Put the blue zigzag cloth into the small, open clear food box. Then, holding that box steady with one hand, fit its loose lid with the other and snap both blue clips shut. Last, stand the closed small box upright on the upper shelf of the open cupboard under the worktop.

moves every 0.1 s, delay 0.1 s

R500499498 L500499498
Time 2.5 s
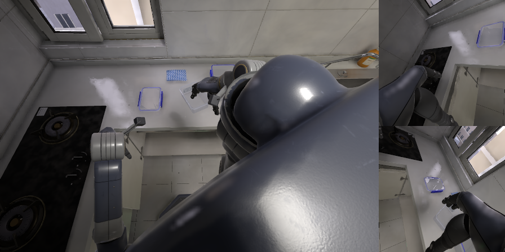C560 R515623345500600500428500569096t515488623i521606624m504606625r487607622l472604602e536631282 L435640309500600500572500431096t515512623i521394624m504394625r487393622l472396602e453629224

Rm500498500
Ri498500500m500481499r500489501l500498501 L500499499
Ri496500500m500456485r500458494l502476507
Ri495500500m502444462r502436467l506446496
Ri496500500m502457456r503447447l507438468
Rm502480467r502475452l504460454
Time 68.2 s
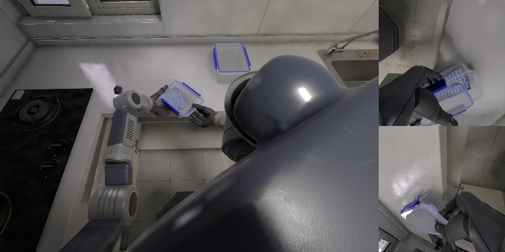C560 R506647359420490559496599510000t515537623i521549625m506549622r487548621l472588610e586600263 L473644369557524579514403520096t515509624i521397625m504398625r488397622l472400605e454611257

Rt503525489i498483492m500495497
Rt501509497i499494498m500498499r500499500
R500499499501500500500t500499500i500501500m500501500r500501500l500501500
Rt500498500i500502500m500502500r500502500l500502499
Rt500498500i500506501m500504500r500504500l500504499
Rt500498500i500504500m500505501r500505500
Rt500492500i501518500m500512502r499514501l501506498
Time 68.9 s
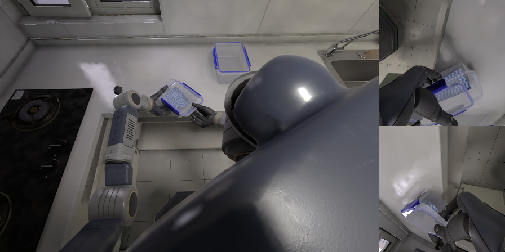C560 R506647359420490559495599511003t515533624i521550625m506551622r488549621l472588610e586600262 L473644369557524579514403520096t515509624i521397625m504398625r488397622l472400605e454611257

Rt500490500i500521498m499511502
Rt500494500i500516498m499510502r500509501l501504499
Rt500501500i500505499r500505500l500501500
Ri500498501m499503501r501504500l500498501
Rl500497501
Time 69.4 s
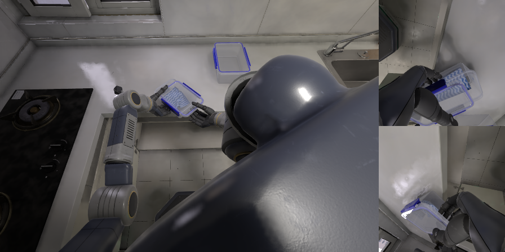C560 R506647359420490559496599511027t515525624i521569624m505565625r487563622l472594608e586600262 L473644369557524579514403520096t515509624i521397625m504398625r488397622l472400605e454611257

Rr500502500l500498501
Rl501495501
Rl501494501
R501500497l501492500
R506500493l499496500
R511500488l500494500
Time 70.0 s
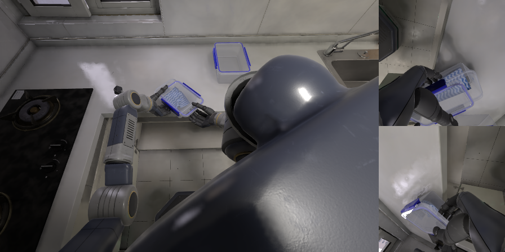C560 R506648359420490559496599511023t515528624i521566625m504566625r487566622l473585610e586600262 L473644369557524579514403520096t515509624i521397625m504398625r488397622l472400605e454611257

R513500485l500494500
R514500484l500493500
R512501486l500492500
R509501490l500492500
R505500495l500493500
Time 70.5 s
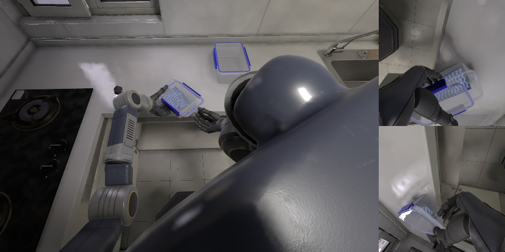C560 R513648351420490559496599511023t515528624i521566625m504566625r487566622l472574609e582598250 L473644369557524579514403520096t515509624i521397625m504398625r488397622l472400605e454611257

hold
hold
R498501499496505498500t500503500i500496500m500496500r500496500l500496500e508494507
R495502500492510497500t500504500i500495500m500495500r500495500l500495500e513491513
R493500502493510498500i500495500m500495500r500495500l500494500e504500507
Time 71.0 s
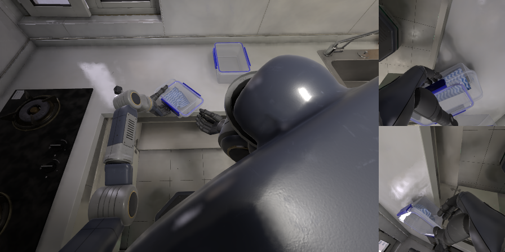C560 R514649351422493562497600508022t515528624i521565625m504566625r487566622l472568609e583597250 L473644369557524579514403520096t515509624i521397625m504398625r488397622l472400605e454611257

R493499504495509499500t500504500i500495500m500495500r500495500l501494500e487515495
R493499505497506499500t500503500i500495500m500495500r500495500l501494500e482518493
R494499505t500504500i500495500m500495500r500495500l500494500e488514499
R495500505t499504500i500494500m500495500r500495500l500495500e492511503
R495500505t499504500i500494500m500495500r500495500l500495500
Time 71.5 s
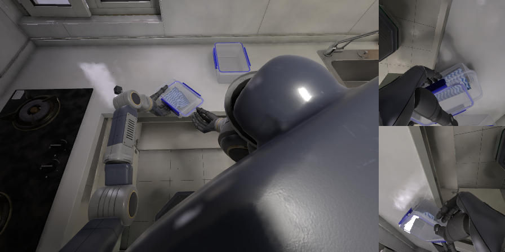C560 R510649354430500571500600500008t516534624i521557626m504557625r487557622l473559609e580602251 L473644369557524579514403520096t515509624i521397625m504398625r488397622l472400605e454611257

R494499506t500504500i500494500m500495500r500495500l500496500
R493499505t500505500m500496500
R493499505t501504499i500497499m500499500r500494500l500495500
R494500505t502515494i499492496m500498498
R494500505t503527487i499486493m500495496
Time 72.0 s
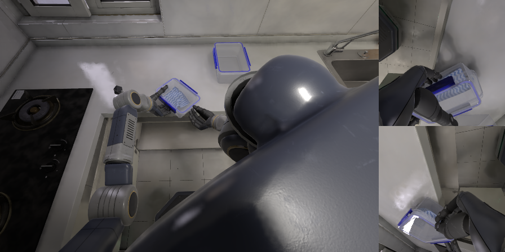C560 R507649358430500571500600500000t515539624i521550625m504551625r487550622l472551610e575608253 L473644369557524579514403520096t515509624i521397625m504398625r488397622l472400605e454611257

R493499505t502519491i499490495m500496497
R494499505t504528485i497485492m501491495
R494499504t506526485i495484492m501491496r500504500l500504500
R497499502t506525485
hold
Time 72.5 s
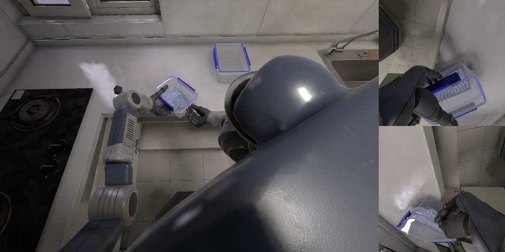C560 R504649361430500571500600500000t513549620i522547624m504551624r487548622l472550609e572611255 L473644369557524579514403520096t515509624i521397625m504398625r488397622l472400605e454611257

Rt507525485i498483491m502490495l500501500
hold
hold
Rt505518490i499488495m499492497
Rt503510494i500493497m499494498
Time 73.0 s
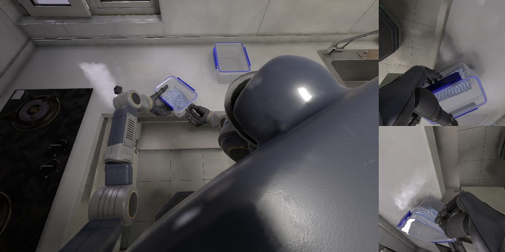C560 R503649361430500571500600500000t513549620i521547624m505552625r487551622l472553609e572612255 L473644369557524579514403520096t515509624i521397625m504398625r488397622l472400605e454611257

Rt502502498i502497499m499497499
Rt503495501i505503501m500499500
R501499497t501493501i501505502m500500501
R503498495i501504502
R504495495
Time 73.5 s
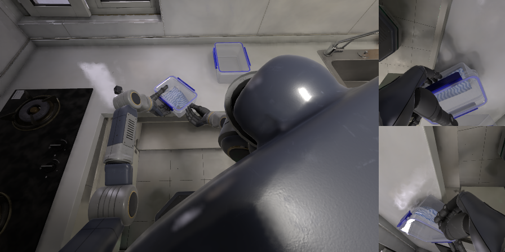C560 R504649361430500571500600500000t512546620i523548625m503551626r487551622l472553609e572612255 L473644369557524579514403520096t515509624i521397625m504398625r488397622l472400605e454611257

R502492496i500499500
R501492498t502514495i498492497m501495497
R499495501t505527488i497485493m501491495
R498497501t506532483i497482491m501490494
R497499501t505521490i499486494m501493496
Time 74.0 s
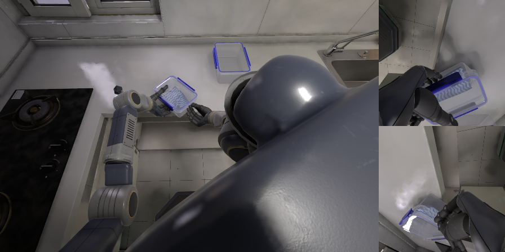C560 R505646360430500571500600500000t512546620i521549625m503550625r487551622l472553609e573610254 L473644369557524579514403520096t515509624i521397625m504398625r488397622l472400605e454611257

R498499501t506512494i505491497m502495497
R498499500t505503498i505496499m502497499
R499499500t503495501i505501501m501499500
Rt501494501i501504501
hold
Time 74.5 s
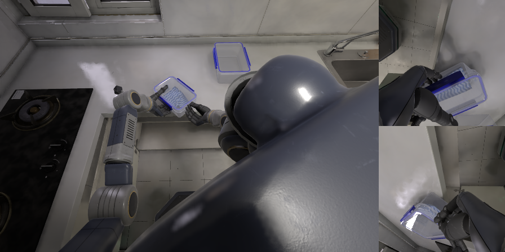C560 R504646361430500571500600500000t512545620i523548625m503551626r487551622l472553609e572612255 L473644369557524579514403520096t515509624i521397625m504398625r488397622l472400605e454611257

hold
hold
Re494503497
Re482509491
Re473513488
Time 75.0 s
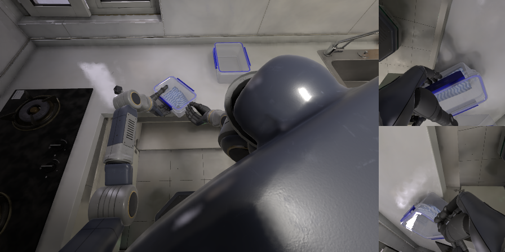C560 R504646361430500571500600500000t512542620i523547625m503551626r487551622l472553609e571612254 L473644369557524579514403520096t515509624i521397625m504398625r488397622l472400605e454611257

Rt501499501i500503501m500499499e471514489
Re470513490
Re470511492
Re471509494
Rm500499500e472509496
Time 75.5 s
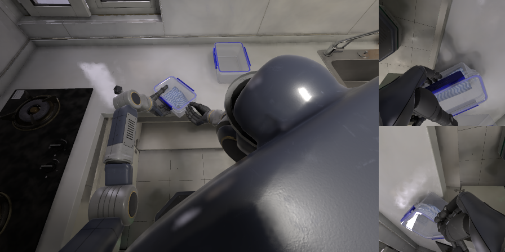C560 R504646361430500571500600500000t512541621i522548625m503551626r487551622l472553609e555619248 L473644369557524579514403520096t515509624i521397625m504398625r488397622l472400605e454611257

Rt501500500e473508497
Ri500501500m501498499e474507498
Re475505499
Re476505500
Rt502501501e477504501
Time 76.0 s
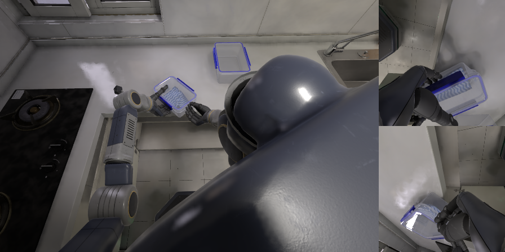C560 R504646361430500571500600500000t512541621i522548625m504550625r487551622l472553609e541622246 L473644369557524579514403520096t515509624i521397625m504398625r488397622l472400605e454611257

Re478504502
Re478503503
Re479502503
Re480502503
Re481502504
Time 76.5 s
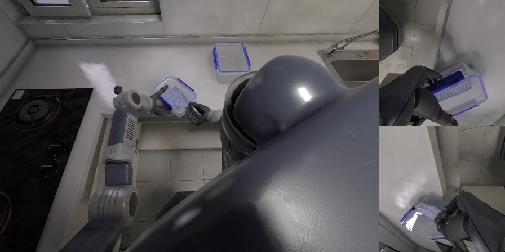C560 R504646361430500571500600500000t512541622i522547625m504550625r487551622l472553609e528624247 L473644369557524579514403520096t515509624i521397625m504398625r488397622l472400605e455611257

Re481501505
Re481500505
Re482500505
Re482500506
Re481500506
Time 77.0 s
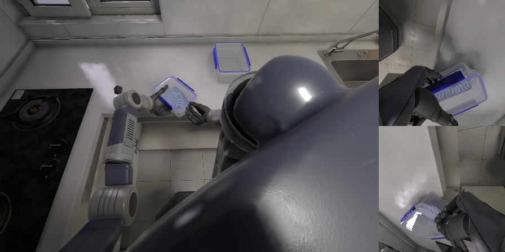C560 R504646361430500571500600500000t512541622i522547625m504550625r487551622l472553609e518624249 L473644369557524579514403520096t515509624i521397625m504398625r488397622l472400605e455611257

Re481499507
Re482498507
Re482498508
R502499498499499500500t501500499i501503501m500499499e484499509 Lt500495500i500504500m500504500r500504500l500504502
R510495497498497498500t501494501i502509503m499506501r500506501l499506501e499504512 Lt500487500i500512500m500512500r500512500l500511505
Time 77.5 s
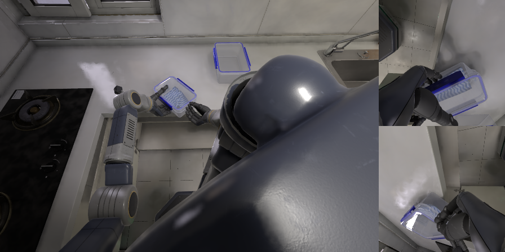C560 R504646361430500571500600500000t512541622i522547625m504550625r487551622l472553609e506624254 L473644369557524579514403520096t515509624i521398625m504398625r488397622l472400605e455611257

R518490499497494496500t501483501i502520504m500514501r500515501l499515501 Lt500488500i500512500m500512500r500512500
R522489509494489493500t500476501i501527502m500524501r500519500l500521500 L501500499t500489500i500510500m500512500r500512500l500511503
R522490519492485490500t500480501i500522501m500519500r500521499 L500501499t500488500i500511500m500512500r500512500l501512501
R520493523494482490500i499515499m500513499r500513499l500513499 L500502499t500487500i500511500m500512500r500512500l500510500
R517496523495481491500t501496500i498507498l501507499 L499502498i500510500m500511500r500510500l500503499
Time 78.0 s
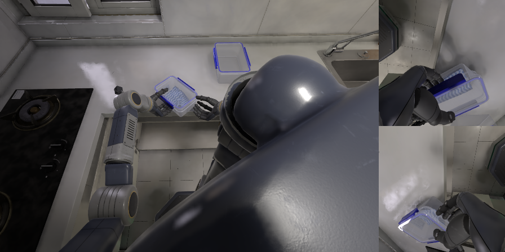C560 R512643365420514559511599492036t513520623i524571628m504571626r487570622l472572610e519630268 L473644369557524579514403520065t515493625i521413626m504413625r488413622l472415610e455611257

R515496522496481491500i498502498 L499501498t500492500i500503500m500502500r500504500l500501500
R514496521497481492500t501500500m500501500e540493546 L498501498t501478496i500510499m500506499r500503500l500501500
R513498521498480492500t501501501i499499499 L498502498t503466490i499518497m500510498
R511499521498480493500t501501501 L499502498t502473492i500516497
R502500522498480496500 L499501498t499516503i500495501m500498501
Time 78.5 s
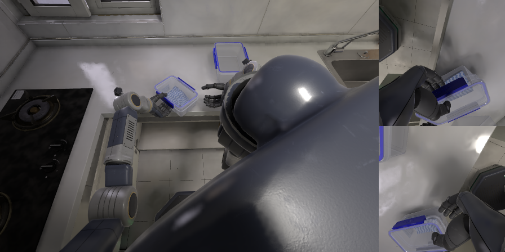C560 R521642377408533521532594494045t514517624i521577626m504576625r487577622l472579609e545627299 L472646369557524579514403520022t516465621i521428625m504427624r488423622l472421609e454611256

R491503522499480499500 L499502497500501501500t499523504i500494500m500495501
R482506521500480502500 L499502497t499525503m500494501
R477507520500480503500 L499502498t499511501i500497500m500496501
R475507520499480504500 L499502498t499500500i500501500m500499500
R476507519499481504500 L499502498t500495500m500501500
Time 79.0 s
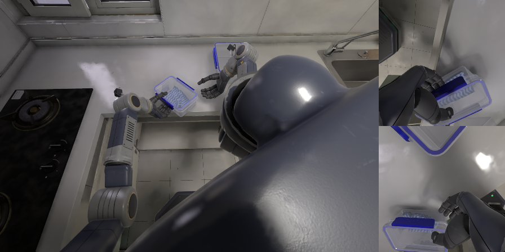C560 R515645387406532486532595503044t515517624i521576626m504576625r487577622l472579609e550619315 L472647368557525578515403520051t515488625i521422625m504422625r488423622l472421609e454611256

R478506517500483504500 L499502498
R481505514500485503500 L500502497
R484505512500488502500 L500501497
R486503508500490502500 L500501498
R487502500
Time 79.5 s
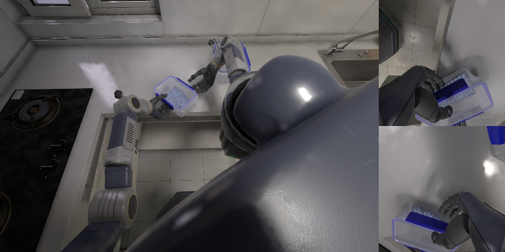C560 R503648395414525456523597511044t515517624i521576626m504576625r487577622l472579609e545603335 L472649368557525578515403520045t515483625i521424625m504423625r488423622l472421609e454612255

R488500492500499500500
R490500489
R493499490
R495499492
R496499495
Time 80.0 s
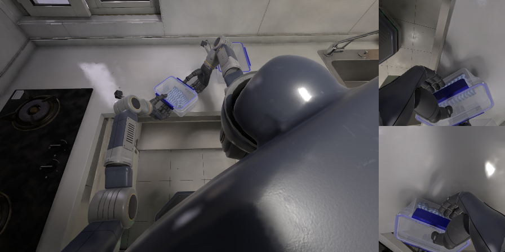C560 R497649393416524452521597512044t515517624i521576626m504576625r487577622l472579609e543604335 L472649368557525578515403520045t515483625i521424625m504423625r488423622l472421609e454612255

R497499497
hold
hold
Rr501500500 L500499498
R500499498t500504500i500495500m500496500r500496500l500495500
R500499498500499501500t500505500i500494500m500495500r500495500
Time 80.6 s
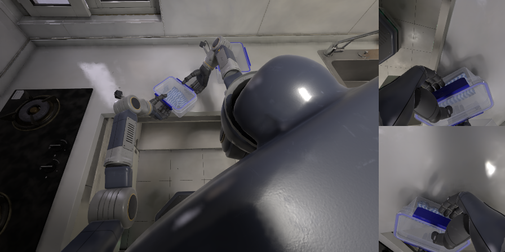C560 R496649392416524452521597512044t515517624i521576626m504576625r488577622l472579609e543605334 L472649368557525578515403520045t515483625i521424625m504423625r488423622l472421609e454612255

R501500499m500495500r500495500l500495500
R501500499499499501500t500504500i500496500m500495500r500495500l500495500
R501500499499499502500t500504500r500496500
R501500499t500503500i500497500m500499500l500498500
R501500499500499501500t501512497i500492498m500496498
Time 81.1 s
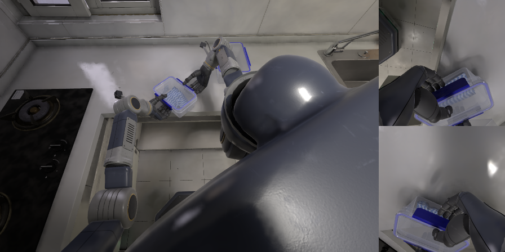C560 R497650392416521450518598511030t515524624i521569626m504570626r487570622l472571609e542604336 L472649367557525578515403520045t515483625i521424625m504423625r488423622l472421609e454612255

Rt502520495i500488497m500494498r500494500l500494500
Rt500501500i500502500m500499500r500499500l501500500 L500499499
Rr500500499l500501500
R501500498i500504501m500503501r500502499
R501500497m500501500
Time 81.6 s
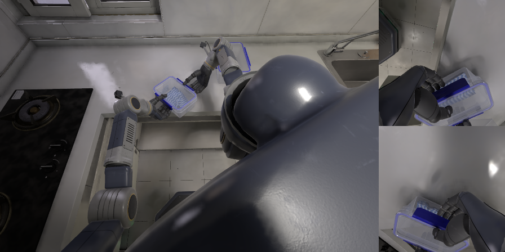C560 R497650392416521450518598511028t515524624i521568625m504568625r487568621l473570609e542603337 L472649368557525578515403520045t515483625i521424625m504423625r488423622l472421609e454612255

Rt500501500 Lm500501500
R501499497i500499500r500500501
Rt500502500
R501499498t500503500
hold
hold
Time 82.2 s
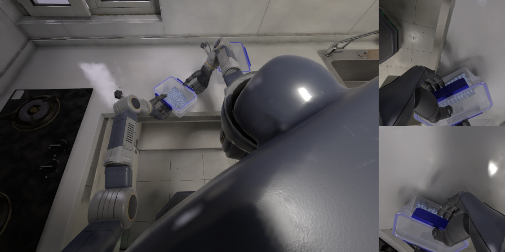C560 R498650392416521450518598511029t515524625i521568626m504568625r487569622l472571609e543604336 L472649368557525578515403520045t515483625i521424625m504423625r488423622l472421609e454612255

hold
Rt499503499 L500499498501500499500t500491500i500508500m500509500r500509500l500508500
L499500498502500498500t500488500i500512500m500512500r500512500l500512500
Rt499504499 L499500499503499498500t500488500i500512500m500512500r500512500l500512500
Lt500498500i500502500m500502500r500505500l500505500
Lt501492497i500501499m500501498
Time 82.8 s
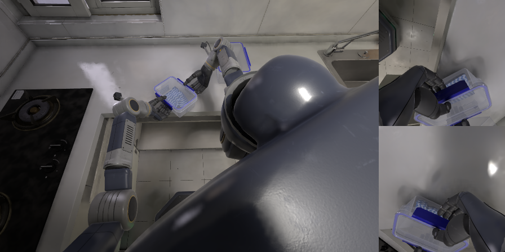C560 R498650392416521450518598511028t515525624i521568626m504568625r487569622l472571609e543604336 L471649367557522579513402517027t515475625i521435626m504432626r488435622l472433609e454613254

Rr500500499 L501498499t503477492i500508497m500504498
Lt504464485i500516494m500509496l501502500
Li499517494r500502499l501504499
L500499499499499500500t504466485i499520493m500510497r500507499
Rt499504500m500500501 L499499499r500508499
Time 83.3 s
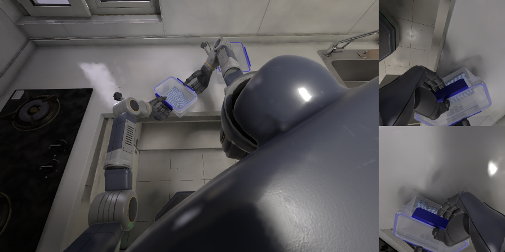C560 R498650392416521450518598511028t515525624i521568626m504568625r487569621l472571609e543604336 L471649367557522579513402517021t515470623i520434625m504435624r487434622l472431609e454613254

Rr500500501 L499499498496499502500i500520493r501507498
L499498497493499505500m501507498r501508497
L499497497490500506500
Rt499504499 L498497497488500507500t504466485r500505499l500504500
L498496497488499508500t504466485i499517494m500507498l499505500
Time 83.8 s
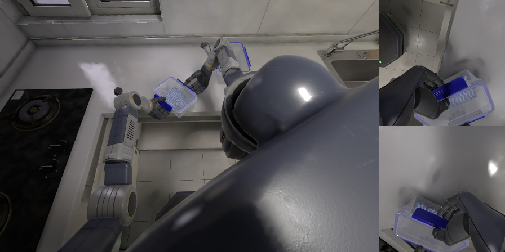C560 R497650392416521450518598511029t515525625i521568626m504568626r487569622l472571609e543604336 L471649367555534576521406528007t515463622i521443622m505438624r488438620l473434609e454610257

L498495497489499508500t504474489i499512496m500511497r500506498l500501500
L498495497490499507500t504477491r501507498l500502500
L499496497490500506500t504480492i499509497l501503500
Rt500505499 L499496497490500506500t503486495i500504499m500506498r500502500l500502500
L499497496491500506500t502492497i500501500m500504498l500501500
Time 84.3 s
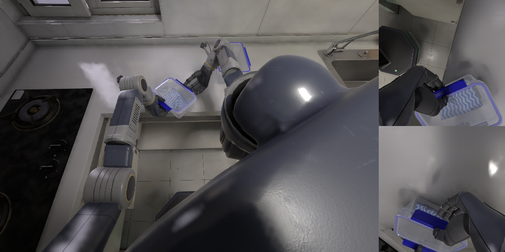C560 R498650392416521450518598511028t514525625i521568626m504568626r487569622l472571609e543604336 L469648366547558566534419547004t515461622i520445623m505440625r488438621l473435609e455598267

Rt501505499 L499498496494500504500t502497499i500498501m500502498
Lt501499500i500497501m500502499l500501500
Rt502504498 Lt501501500i500497501m500501499
Lt501501501m500499501
Lt501500500m500498501
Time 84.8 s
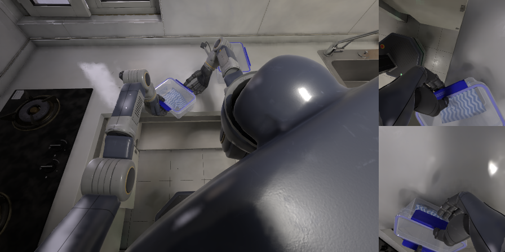C560 R498650392416521450518598511027t514526624i521568626m504568626r487569622l472571609e543604336 L469647365545563563537422551008t515464623i521442624m505441624r488440621l473434610e456595269

Lt501497500i500501500m500500501
hold
Rt501504500 Lr500499500
Lt500499499
Lt500499500i500499501m500499500
Lt500501500
Li500498500r500499500
Rt501503500 L500500499t500503500i500496500m500497500r500497501l500499500
L500501499t500507500i500493500m500494500r500494501l500497500
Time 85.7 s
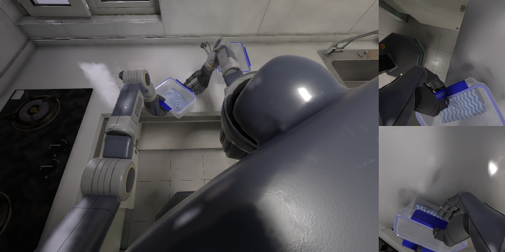C560 R498650392416521450518598511027t515526624i521568626m504568626r487569622l472571609e543604336 L469647365545563563537422551011t515466624i521441625m504440625r487439621l473434610e456594269

L500501498t500508500i500493500m500493500r500494500
L500501498l500497500
L500501498
L501502499503500498500r500499500
L501504499508500494500
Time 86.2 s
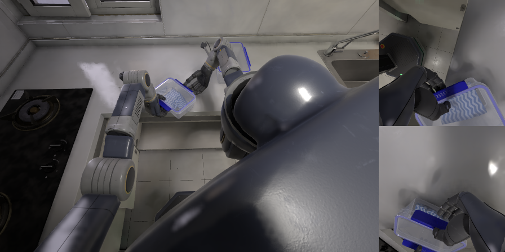C560 R498650392416521450518598511028t515525624i521568626m504568626r487569622l472571609e543604336 L469648365546562563537422551026t515474624i521433625m504433625r487433621l473430610e456594269

Rt502503500 L501505499512500491500
L500504500514500491500
L501504500513500491500
Rt501504499 L502504500513500491500
L501504500511500492500
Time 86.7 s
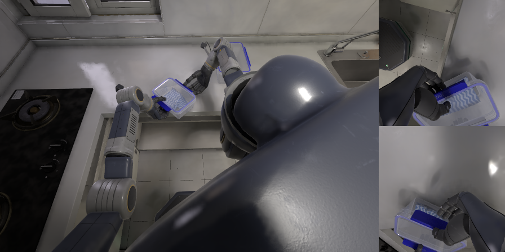C560 R498650392416521450518598511028t516525625i521568626m504568626r487569622l472571609e543604336 L470650366554539575523408532026t515474624i521433625m504433625r487432621l473430610e454607260

L501502501507500495500
L502500502t501499501m499500501
Rt500503499 L504500502502500499500
Lm499499501
Rt499503500 Lt500499500
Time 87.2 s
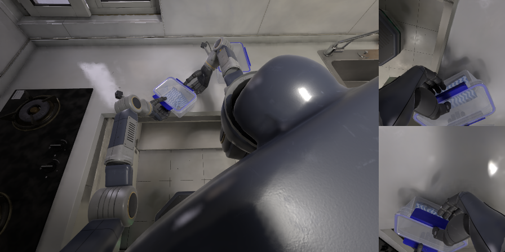C560 R498650392416521450518598511027t517526624i521568626m504568626r487569622l472571609e543604336 L471651368556528578516404523027t515475625i521433625m504433625r487432621l473430610e454611256

Lm500499501
Rt498503500
hold
Rt499501500i500494500m500494500r500494500l500495500 Lt501499499
R498499497t499500500
R497498496500499500500i500494500m500494500r500494500l500495500
R497497496t500509498i500496499m500499499r500498499l500494500
Rt500512497r500498499
